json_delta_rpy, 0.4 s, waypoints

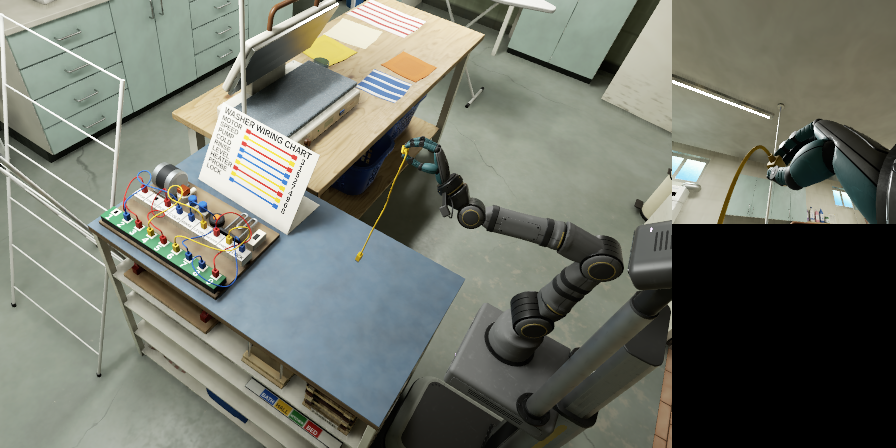R 509 55 1455, 97 23 -3, 12 -39 91, 12, tips 13 28 105, 17 53 105, 4 52 106. Base. Camera 238 950 2156, 29 -62 -73, -83 -54 12

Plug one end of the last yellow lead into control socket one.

{"arm": {"position": {"x": -0.3, "y": -0.3, "z": 0.4}, "rotation": {"roll": -0.2, "pitch": 0.1, "yaw": -0.1}, "grip": 0.00, "thumb": {"thumb_x": 1.6, "thumb_y": 19.9, "thumb_z": -7.6}, "index": {"index_x": -0.5, "index_y": -10.3, "index_z": -3.5}, "middle": {"middle_x": 0.2, "middle_y": -7.8, "middle_z": -3.0}}, "base": {"forward": 0.3, "left": -0.3, "turn_left": 0.0}}
